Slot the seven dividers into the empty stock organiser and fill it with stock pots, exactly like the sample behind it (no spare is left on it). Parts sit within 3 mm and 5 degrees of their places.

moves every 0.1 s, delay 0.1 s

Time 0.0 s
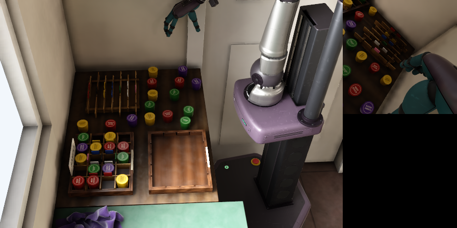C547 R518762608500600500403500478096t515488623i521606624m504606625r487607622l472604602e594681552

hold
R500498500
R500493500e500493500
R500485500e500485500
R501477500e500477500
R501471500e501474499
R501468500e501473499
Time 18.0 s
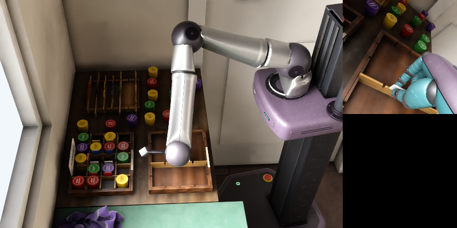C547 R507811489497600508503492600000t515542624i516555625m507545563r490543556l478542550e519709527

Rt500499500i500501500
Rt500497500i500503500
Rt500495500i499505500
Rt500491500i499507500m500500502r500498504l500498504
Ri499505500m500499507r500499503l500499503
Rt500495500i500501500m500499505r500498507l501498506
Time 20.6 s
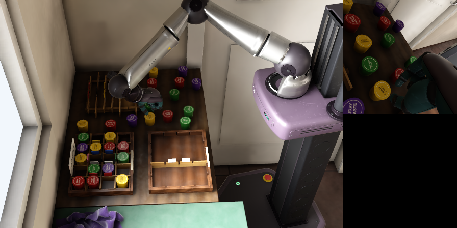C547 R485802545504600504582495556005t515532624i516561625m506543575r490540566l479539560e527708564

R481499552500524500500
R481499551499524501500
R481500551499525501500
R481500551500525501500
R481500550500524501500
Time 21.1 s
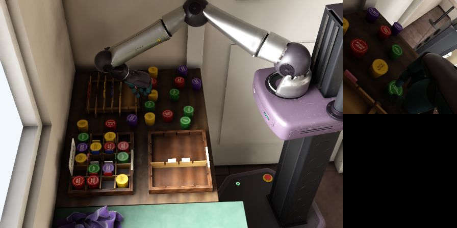C547 R477802567505600501597495523005t515532624i516561625m506543575r490540566l479539560e527717570

R484504546500521501500
R487508539500518501500
R492512526500513500500
R496513514
R499509505
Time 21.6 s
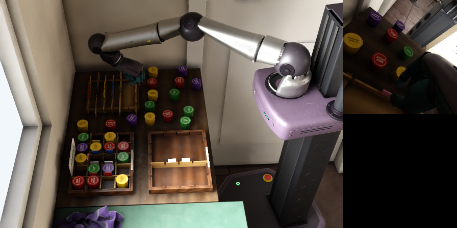C547 R471806582505600499600495499005t515532624i516561625m506543575r490540566l479539560e524731568

hold
hold
R501500499
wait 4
R501499498
hold
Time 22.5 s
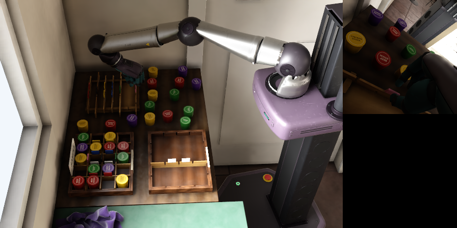C547 R471807582505600500600495499005t515532624i516561625m506543575r490540566l479539560e524733567

hold
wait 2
R502502499
R503506499
R503510499
R503510500
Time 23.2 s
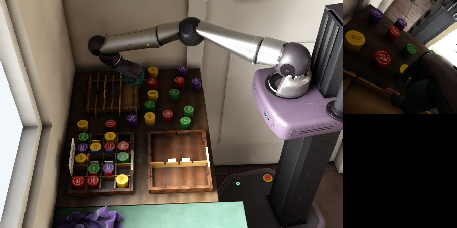C547 R471809582505600500600495499005t515532624i516561625m506543575r490540566l479539560e524734567

R502509500
R501506500
R501504499
hold
hold
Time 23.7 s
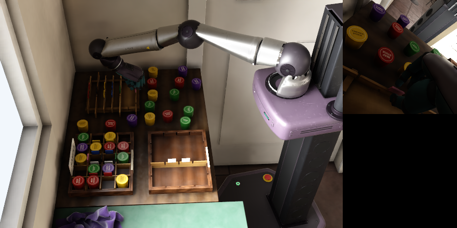C547 R471812582505600500600495499005t515532624i516561625m506543575r490540566l479539560e524736566

hold
Rt500505500i500495500
hold
Rt500505500i500495500
Rt500505500i501495500
Rt500504500i501495500
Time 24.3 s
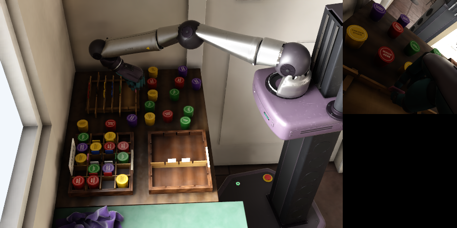C547 R471812582505600500600495499000t515538624i516556626m506543575r490540566l479539560e524736566

Rt500505500i501495500
Rt501505498i501494498
Rt501514495i502486494m500500497r500500498l500500498
Rt503522490i504478489r500500497
Rt503524489i505477488m500500497l501500497
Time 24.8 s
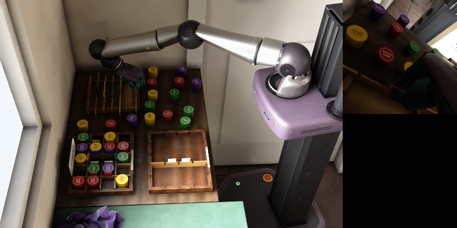C547 R471812582505600500600495499000t515539624i516553626m506543573r490540565l479540559e524736566

Ri505477489m500500497r500500497
R501496500m500500497r500500497l501500498
R501493500m500500497l500500498
R501486500i505476488m500500497r500500497l500500498
R502480499
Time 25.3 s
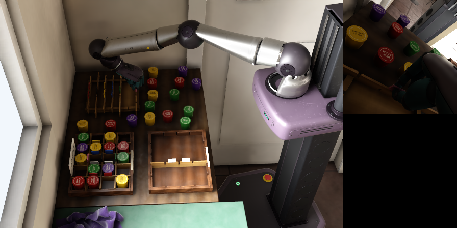C547 R471811582505600500600495499000t515541624i516553625m506544568r490540561l479540555e524735567

R502468499t503522490m500500497r500501497l500501498
R502461498
R504464495500496500500m500500497l500501498
R505473490500491500500r499501498l500501498
R507484484500484500500
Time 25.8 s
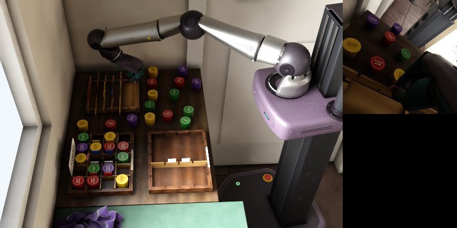C547 R472798581504600500600496501000t515541624i516553625m506544565r490541558l479541552e526724570

R508492479500480500500m500501498
R509497477500477500500r500502499
R510499475500476500500
R510499475500475500500
R510499475500475500500
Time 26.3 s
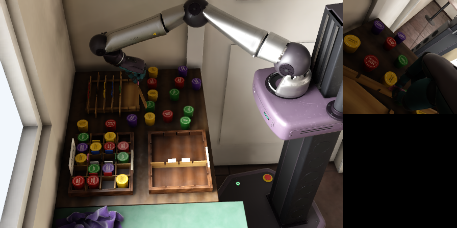C547 R475796571504600502594496534000t515541624i516553625m506545562r490543556l478542551e529713570

R510499475500475500500
R509499475500475500500
R509499475500475500500
R509499475500475500500
R510499475500475500500
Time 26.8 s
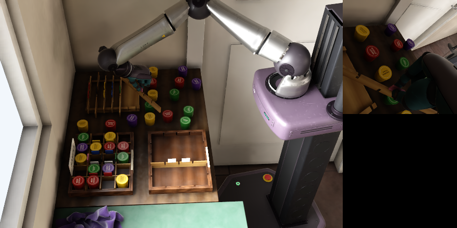C547 R478796562503600503577496563000t515541624i516553625m506545562r490543556l478541551e530705568

R510499475500475500500
R510499475500475500500
R510499475499475500500
R510499475499475500500
R510499475500475500500
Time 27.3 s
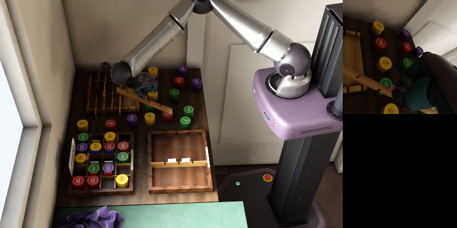C547 R482796551502600503546496589000t515541624i516553625m506545562r490543556l478541551e532698566

R509499475500475500500
R509500476500475500500
R509499476500475501500
R510499476500475500500
R510499475500475500500
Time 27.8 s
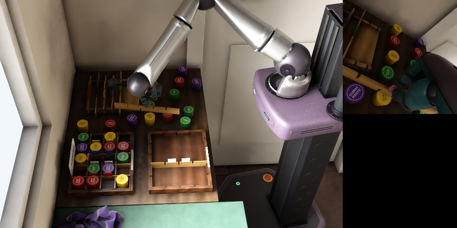C547 R485796540500600504511496599000t515541624i516553625m506545562r490543556l478541551e533693563

R510499475499475500500
R510500475499475500500e503493497
R510499476500476500500e503493498
R510499477500476500500
R509499476500475500500
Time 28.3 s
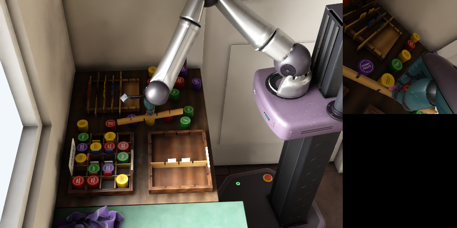C547 R489796530499600503475497597000t515541624i516553625m506545562r490543556l478541551e534690561

R509499476500475500500
R509500476499475500500
R510500476499475500500
R510500476499475500500
R510499476500475501500
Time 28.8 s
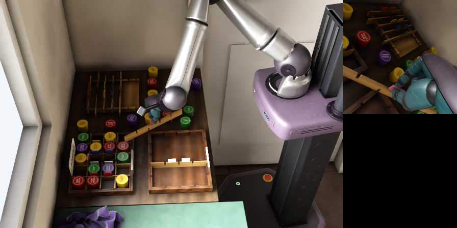C547 R492796519499600502442497581000t515541624i516553625m506545562r490543556l478541551e536686559

R509499476500475501500e502497499
R509499476500475500500
R509499476500475500500
R510499476500475500500
R510499476499475500500
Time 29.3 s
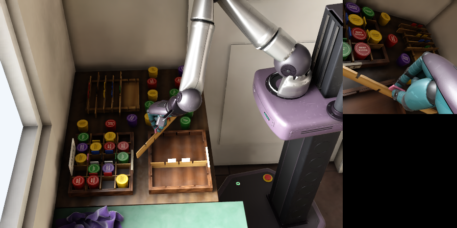C547 R495796510498600502419497558000t515541624i516553625m506545562r490543556l478541551e537685558

R510499476499475500500
R510500476500475500500e501499503
R509500477500475500500t505523490i505476489
R509501478500476500500
R507505482499481500500
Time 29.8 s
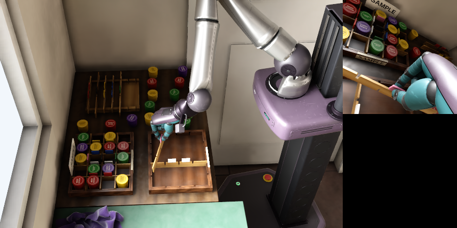C547 R499796500497600501403497525000t515541624i516553625m506545562r490543556l478541551e537684558

R506510486499486500500
R504514492499492500500
R502515497500496500500
R501511500
hold
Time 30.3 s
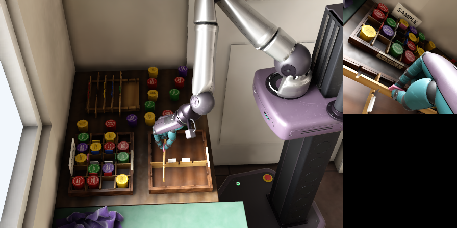C547 R501801495497600500400497509000t515540624i516553626m506545562r490543556l478541551e535688558

R501501501
hold
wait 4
R500499502
hold
hold
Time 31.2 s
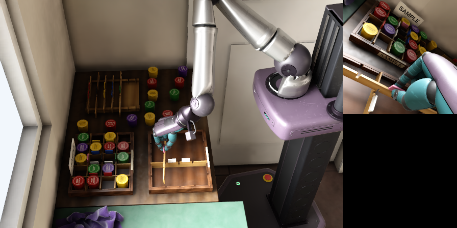C547 R500801495497600500400497509000t515540624i516553626m506545562r490543556l478541551e534688558

hold
R501500500
hold
R502500500500498502500
R504501501499495507500e498507506
R506501501498494508500e498510508
R505502501498496506500e497511508
